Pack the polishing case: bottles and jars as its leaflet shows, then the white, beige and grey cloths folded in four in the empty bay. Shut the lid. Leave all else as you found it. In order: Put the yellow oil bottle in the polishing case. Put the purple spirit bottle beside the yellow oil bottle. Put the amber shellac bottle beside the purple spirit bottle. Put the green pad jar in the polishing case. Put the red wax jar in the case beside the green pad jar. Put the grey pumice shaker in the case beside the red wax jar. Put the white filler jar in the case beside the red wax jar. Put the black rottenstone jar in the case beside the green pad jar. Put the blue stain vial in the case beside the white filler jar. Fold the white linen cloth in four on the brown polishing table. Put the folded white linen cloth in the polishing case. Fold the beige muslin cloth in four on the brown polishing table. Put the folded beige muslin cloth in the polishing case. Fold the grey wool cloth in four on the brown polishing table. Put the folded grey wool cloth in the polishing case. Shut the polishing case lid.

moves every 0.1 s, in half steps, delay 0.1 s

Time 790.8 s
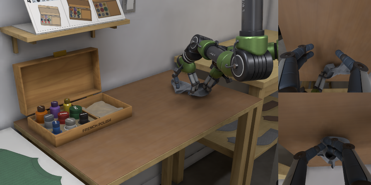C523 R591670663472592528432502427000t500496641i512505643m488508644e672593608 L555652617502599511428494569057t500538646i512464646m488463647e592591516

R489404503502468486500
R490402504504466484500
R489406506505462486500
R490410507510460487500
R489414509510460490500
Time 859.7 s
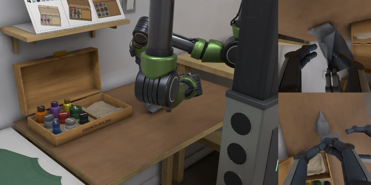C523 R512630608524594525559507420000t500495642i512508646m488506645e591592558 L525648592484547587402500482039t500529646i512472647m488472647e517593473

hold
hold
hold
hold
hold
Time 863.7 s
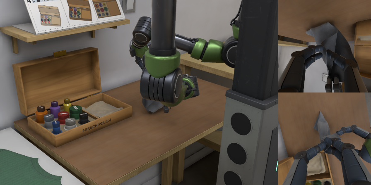C523 R512630608524594525559507420000t500495642i512508646m488506645e591592558 L523652599484547587402500482000t500507641i512490644m488490644e520593480

Lt500485493i500513495m500513495
Lt500484492i500514494m500515494
Lt500484491i500515493m500515493
Lt500483490i500516493m500516492
Lm500516492
hold
Li500516492
Lm500516492
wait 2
R501496499499500504500 L493492490494508500500
R501494499496498510500 L485482481487516502500
R504492498493498513500 L478476474483522503500
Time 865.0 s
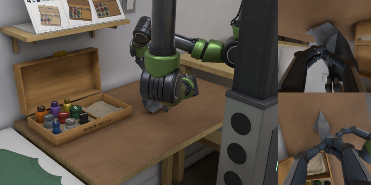C523 R512630608523594525559507419000t500495642i512508646m488506645e592592558 L523651599486549586401500484000t500503640i512494644m488493644e520593479

R506492497492496514500 L475470471480526503500
R506490497490498516500 L474468469480528503500m500516492
R504490498490498516500 L474466472479528502500
R504490498490498516500 L473466474480526503500
R504490498490496516500 L474464478480526503500
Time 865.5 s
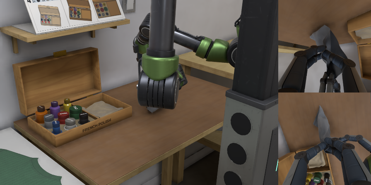C523 R512628608512597519560508420000t500495642i512508646m488506645e596593557 L518646593501561579400497504000t500503640i512494644m488493644e517592467

R504486498492496514500 L474464478479526508500t500483490
R504482496493496513500 L476460482479526510500
R504480496495496511500 L476460485478524512500
R504480496495494511500 L474460489478524512500t500483490
R504478496495494511500 L474458492476524513500
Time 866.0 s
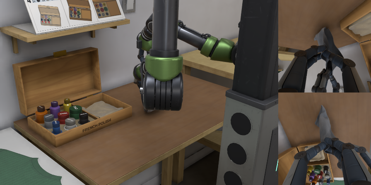C523 R513625607502599514561510421000t500495642i512508646m488506645e600593556 L512638589511573567403494523000t500503640i512494643m488493644e520591462

R506478497493496510500 L476458493478524515500
R506478497493496510500 L479458493478524515500
R506480494496496510500 L479458493478524515500
R506478494496494510500 L477456495476522513500m500517492
R506478494496494510500 L479454496476522513500
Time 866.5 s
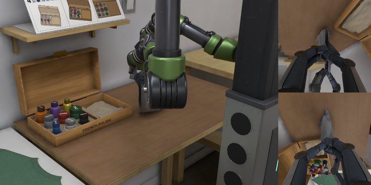C523 R513621607494599510563511423000t500495642i512508646m488506645e603593555 L507630588514584552409490540000t500503640i512495643m488493644e522592465

R504472496496496510500 L480452498478522515500
R504468493496496510500 L482448499481522517500t500483490
R504464490497496509500 L480444500482522519500i500515493
R505462489499496507500 L482442499483522520500
R505460489499496507500 L483440500483520520500
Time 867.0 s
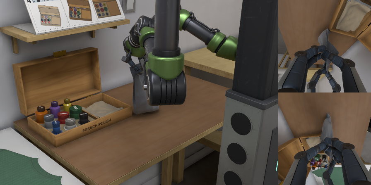C523 R513615605487599507565514425000t500495642i512508646m488506645e605593554 L503620587510592537418487556000t500503640i512495643m488493644e522593473

R504458490499496507500 L484440502483520520500i500515492
R505460491499496507500 L486440503483520520500
R504460490499496507500 L487442505485520519500t500483490
R504464493499498507500 L489448503486518517500
R504470493 L492456503489514514500
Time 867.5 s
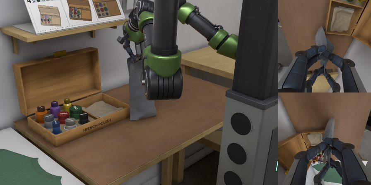C523 R514607604481598505566516427000t500495642i512508646m488506645e605593554 L499608588501597525429483569000t500502640i512495643m488493644e521593483

R503480494499498504500 L494472500492510509500
L497486500
hold
L501498499t500483490
hold
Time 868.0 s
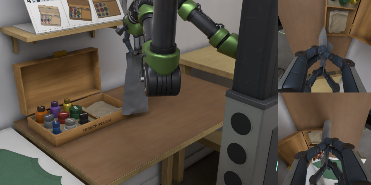C523 R514604603479598504566517427000t500495642i512508646m488506645e605593554 L498603588498598521434483573000t500502640i512495643m488493644e520593488

hold
Lm500518491
hold
hold
hold
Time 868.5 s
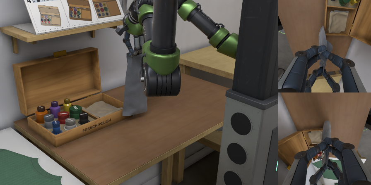C523 R514604603479598504566517427000t500495642i512508646m488506645e605593554 L498603588498598521434483573000t500502640i512495643m488493645e520593488

hold
hold
hold
hold
hold
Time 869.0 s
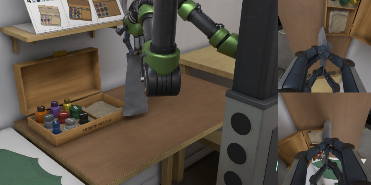C523 R514604603479598504566517427000t500495642i512508646m488506645e605593554 L498603588498598521434483573000t500502640i512495643m488493645e520593488

hold
hold
hold
hold
hold
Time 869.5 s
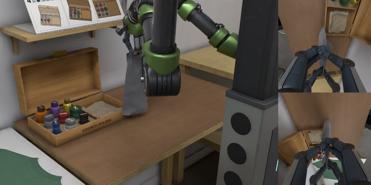C523 R514604603479598504566517427000t500495642i512508646m488506645e605593554 L498603588498598521434483573000t500502640i512495643m488493645e520593488

hold
hold
hold
R493500485 L493498485501498501500
R485500472 L485498472
R476498458501498501500 L478498457
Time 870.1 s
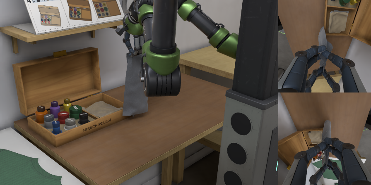C523 R514604603479598504566517427000t500495642i512508646m488506645e605593554 L498603588498598521434483573000t500502640i512495643m488493645e520593488

R473498450 L473498450501498501500
R471498447501498501500 L470500444
R469500446501498501500 L470500444501496501500
R469500446501496501500 L471500447
R468500450 L469500448
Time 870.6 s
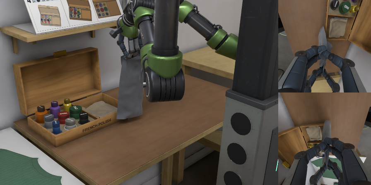C523 R508604593478598505567519428000t500495642i512508646m488506645e604593554 L492603578497598522433482572000t500502640i512495643m488493645e522593479

R462502464503498503500 L462502461502498504500
R456506480506498506500 L457506478504498507500
R453510502509498508500 L452510501509498511500
R454514519512500511500 L454514519512500511500
R457516531513500512500 L457516531513500512500
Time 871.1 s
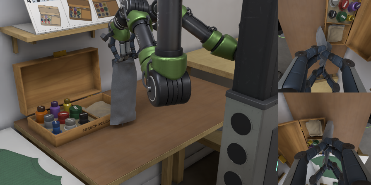C523 R499605587476597508568522430000t500495642i512508646m488506645e600593555 L484604572493597524432478570000t500502640i512495643m488493645e524593473

R460518536513500512500 L461518535513500512500
R463520536512500514500 L463520536513500512500i500516492
R464522538512500514500 L464522538514500514500
R464522538514500514500 L464522538514500514500
R464522538514500514500 L464522538514500514500
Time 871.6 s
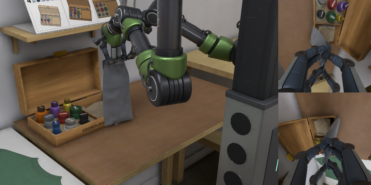C523 R490609594468593516565534432000t500495642i512508646m488506645e598593556 L474608579485593533435466568000t500502640i512495644m488493645e524593474

R464522538513500512500 L463522539513500512500
R464522538513500512500 L463522539513500512500
R464522540514500514500 L464522538513500512500t500483490
R463522539514500514500 L464522538514500514500
R464522538514500514500 L464522538514500514500
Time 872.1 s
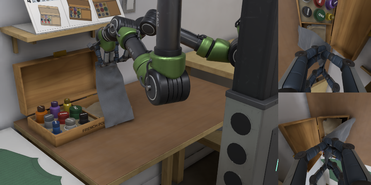C523 R482614603460588525562546436000t500495642i512508646m488506645e596593556 L466613588477588541438454564000t500502640i512495644m488493645e523593477

R465522536514500514500 L464522538516500515500
R466522539514500514500 L464522538516500515500
R466522539516500515500 L464522538516500515500
R463522539515500517500 L464522538514500514500
R465524536514500514500 L465522536514500514500
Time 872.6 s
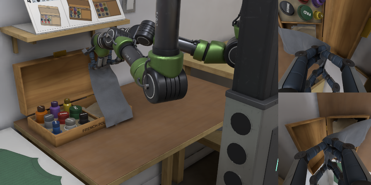C523 R474618612451581534556558441000t500495642i512508646m488506645e593592558 L458618596468580550444441558000t500502640i512495644m488493645e522593480

R470520532513498512500 L470520532513500512500
R475516526510498510500 L477516527510500510500
R485510516 L486510517
Lt500483490
R500500500501500501500 L499500501501500501500
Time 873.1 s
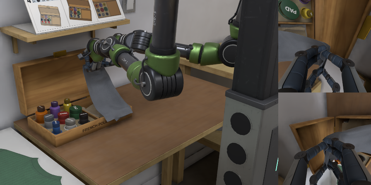C523 R467622618445573540552567447000t500495642i512508646m488506645e589592559 L451622603462573557449433553000t500501640i512495644m488493645e520593485

hold
hold
hold
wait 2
R511488491496500499500 L511490488497500497500
R522478480490500496500 L521480475494502492500
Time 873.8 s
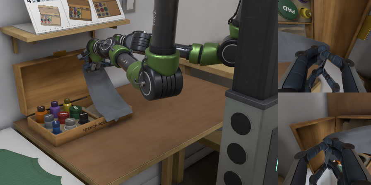C523 R467623619444573540551568447000t500495642i512508646m488506645e589592559 L451622604462573557449432553000t500501640i512495644m488493645e520593485

R533468468486498492500 L533472465491502486500
R542464459484496490500 L539466460490504485500
R544462457481494491500 L544466457488504483500
R546460455480494489500 L544464457487504482500
R543462455479496488500 L546466455488504480500
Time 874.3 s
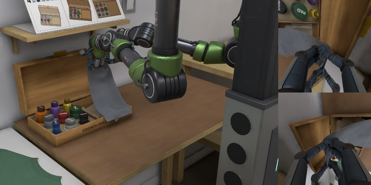C523 R473617612447579532555560442000t500495642i512508646m488506645e594593558 L457617597469579553444440557000t500501640i512495644m488493645e522593480

R543462455479496488500 L544466454487504479500
R543464452480496489500 L543468452487504479500
R544464451479494491500 L544470451487504479500
R544466451477494492500 L544472451488504480500
R546468449476496491500 L543474450490504479500
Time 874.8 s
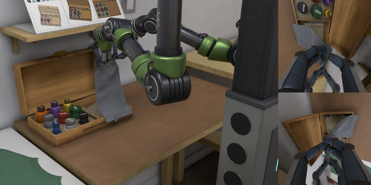C523 R482610603453586518561546436000t500495642i512507646m488506645e598593556 L466611587483587546438454564000t500501640i512495644m488493645e524593476

R546470449476496491500 L543476450490502479500
R543470450476496491500 L543476450488502478500
R541470451477496492500 L541476451488502478500
R540472452477496492500 L541478451490504479500
R537476458480496492500 L536480457490504482500t500482489
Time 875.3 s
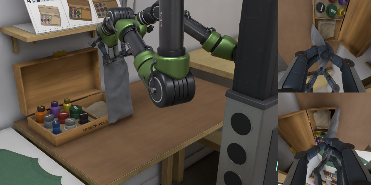C523 R491603592458591501566531431000t500495642i512507646m488506645e601593555 L475606577497592539434469568000t500502640i512495644m488493645e526593472

R530480465483496495500 L529484464493502485500i500517491
R519486477490498496500 L519488477
R511492488
L504498496499500499500
hold
